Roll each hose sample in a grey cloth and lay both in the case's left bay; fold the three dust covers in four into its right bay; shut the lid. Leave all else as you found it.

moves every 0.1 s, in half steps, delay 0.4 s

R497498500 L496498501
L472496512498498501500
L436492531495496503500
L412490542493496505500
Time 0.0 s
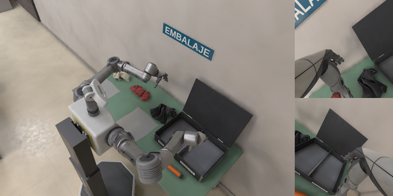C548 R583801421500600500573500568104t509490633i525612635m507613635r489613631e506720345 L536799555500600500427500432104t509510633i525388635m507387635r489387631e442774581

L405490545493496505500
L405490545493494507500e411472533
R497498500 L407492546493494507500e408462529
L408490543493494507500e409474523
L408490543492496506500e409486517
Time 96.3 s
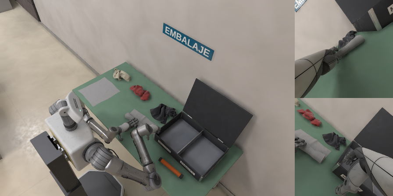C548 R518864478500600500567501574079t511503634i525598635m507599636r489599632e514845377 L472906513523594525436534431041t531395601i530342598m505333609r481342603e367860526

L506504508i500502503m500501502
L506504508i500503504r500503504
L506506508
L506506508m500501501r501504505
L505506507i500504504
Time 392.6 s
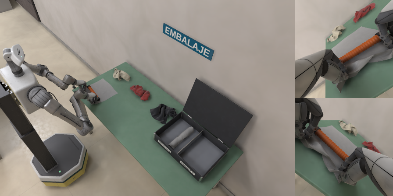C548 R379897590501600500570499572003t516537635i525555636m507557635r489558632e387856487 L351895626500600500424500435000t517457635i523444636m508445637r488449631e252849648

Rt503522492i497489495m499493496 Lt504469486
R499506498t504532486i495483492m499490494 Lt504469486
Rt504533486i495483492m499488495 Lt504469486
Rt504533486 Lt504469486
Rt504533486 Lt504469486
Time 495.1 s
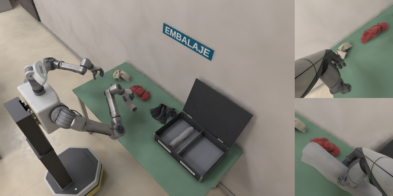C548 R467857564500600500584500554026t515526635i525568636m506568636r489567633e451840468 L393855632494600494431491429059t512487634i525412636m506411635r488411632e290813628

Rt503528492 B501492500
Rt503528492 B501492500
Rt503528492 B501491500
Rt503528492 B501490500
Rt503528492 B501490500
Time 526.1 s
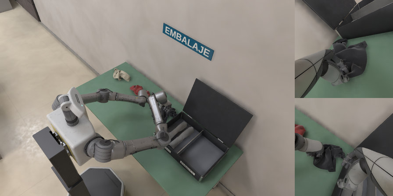C548 R541850527479596483576527559044t514521634i525580635m507581635r489581631e530806431 L527897563502600500400502499004t516463636i526444636m507441636r489448631e417826545

L496504498t504468486
Lt504468486i492515493
Lt504468486
L496504498500500500500t504468486
Lt504469486
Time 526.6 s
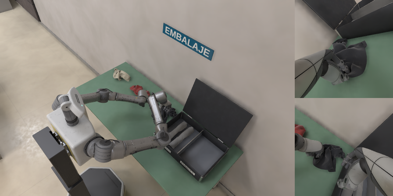C548 R541850527479596483576527559044t514521634i525580635m507581635r489581631e530806431 L526897563501600500400501499000t517460635i530447635m507441635r489448632e417826545

Lt504469486
L493496497500498500500t504469486
L485488496500494500500t504469486
L478482493500492500500t504469486i494517492
L477476492500490500500t504469486
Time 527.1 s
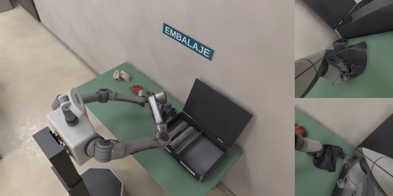C548 R541850527479596483576527559044t514521634i525580635m507581635r489581631e530806431 L526897563501600500400501499000t517459635i527445636m507442635r489448632e417826545

L478478493500492503500t504469486
L487488495t504470487i496519492
L494496499500498500500t504470487
Lt504470487
Lt504470487
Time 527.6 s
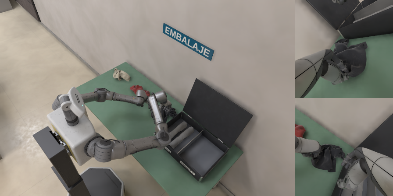C548 R541850527479596483576527559044t514521634i525580635m507581635r489581631e530806431 L522892562501600500400501492000t517458635i524443636m507443635r489448632e410828549

L498498497t504470487
R495500496502498499500t500501500i500499500m500499500r500499500 L487498495t504470487
R488502494 L463498497500498500500t504470487
R480504492503498498500 L444496498500494500500t504470487
R477506492502498496500m500499500 L439496497500494500500t504470487
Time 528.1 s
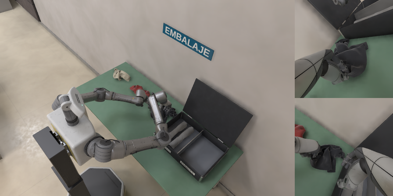C548 R541850527479596483576527559044t514521634i525580635m507581635r489581631e530806431 L522892562501600500400501491000t517458635i526444636m507442635r489448632e409828549

R479506491502498496500 L439496494500494500500t504470487
R480506492503498498500 L442496494498494501500t504470487
R480508492503498498500 L442498494498494501500t504470487
R480508492503498498500 L441498496500494500500t504470487
R480504492502496499500 L441498500500494500500t504470487
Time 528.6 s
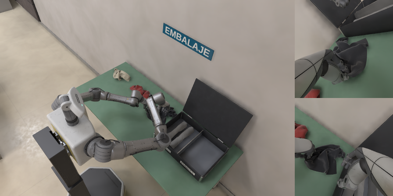C548 R537852525482597485575523561042t514521634i525579635m507580635r489580631e530809428 L508892561501600501401501486000t517458635i526444636m507442635r489448632e395833554

R479504491500496497500 L441498507498494501500t504470487
R479506491502498496500 L442500512498494501500t504470487
R481508491503498498500 L443500513500494500500t504470487e451496510
R481506491503498498500 L442498514500494500500t504470487
R480506492503498498500 L442498514500494500500t504470487
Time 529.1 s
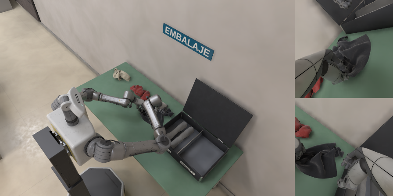C548 R532854523485598487574520564042t514521634i525579635m507580635r489580631e530812425 L493891561501600500402501480000t517458635i526444636m507442635r489448632e379836556

R480508492502498499500 L442500514498492501500t504470487
R481506491500496497500 L443500513500494503500t504470486m499509496
R481504491502496496500 L443498513501494502500t504470486
R481506491503498498500 L443498513500494500500t504470486
R484504492503498498500 L454498511500494500500t504470486
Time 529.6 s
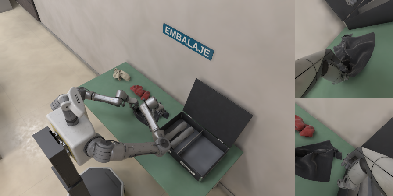C548 R527856522487599489573517566042t514521634i525579635m507580635r489580631e529815422 L477891565501600500403501474000t517458635i526444636m507442635r489448632e363835558

R491502494 L476498505t504470486
R498500497500500500500 Lt504469486
Lt504469486
Lt504469486
Lt504469486
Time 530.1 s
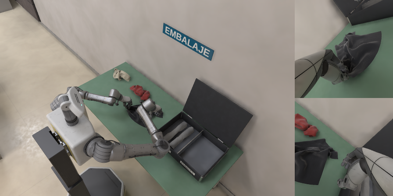C548 R523858520490599491572513568042t514521634i525579635m507580635r489580631e529817420 L464891568501600500405501469000t517458635i526444636m507443635r489448632e351834558

Lt504469486
L500498497t504469486
Lt504469486
Lt504469486
Lt504469486
Lt504469486
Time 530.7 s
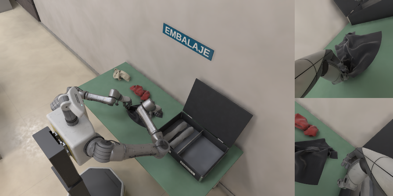C548 R523858520490599491572514568042t514522634i525579635m507580635r489580631e529817421 L465891568501600500405501469000t517458635i526444636m507443635r489448632e352834558

R496502498t500501500i500499500m500499500r500499500 Lt504469486
R479528505503488498500t500505500i500498500 Lt504469486
R460560513508476494500t500501500i500499500 Lt504469486
R452574515511472492500e481540494 Lt504469486
R449578514511470492500 Lt504469486
R450578516511470492500 Lt504469486
R452576515510470493500 Lt504469486
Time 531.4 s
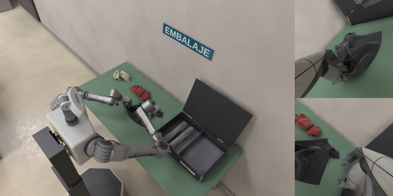C548 R519864522493599493566510574038t514524634i525578635m507579635r489580631e527821420 L465892568501600500405501469000t517458635i526444636m507443635r489448632e352834558

R465562510507480495500 Lt504469486
R485546506 Lt504469486
R494540502 Lt504469486
R497538500 Lt504469486
R497530500e492510503 Lt504469486
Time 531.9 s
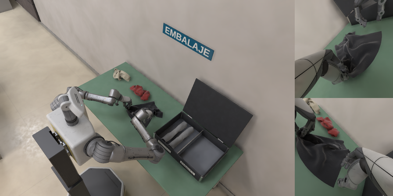C548 R507885527501600500546500589040t514523634i525578635m507579635r489580631e521832418 L465892568501600500405501469000t517458635i526444636m507443635r489448632e352834558

R497520500 Lt504469486
R500514497 Lt504469486
R500514497 Lt504469486
Lt504469486
R499502498 Lt504469486
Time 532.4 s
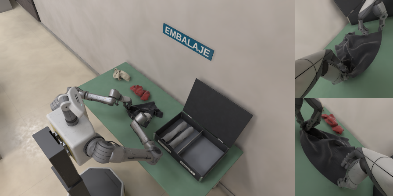C548 R506894528500600500546500589040t514523634i525578635m507579635r489580631e518836419 L465892568501600500405501469000t517458635i526444636m507443635r489448632e352835558

Lt504469486
Lt504469486
Lt504469486
Lt504469486
R500498497 Lt504469486
Lt504469486
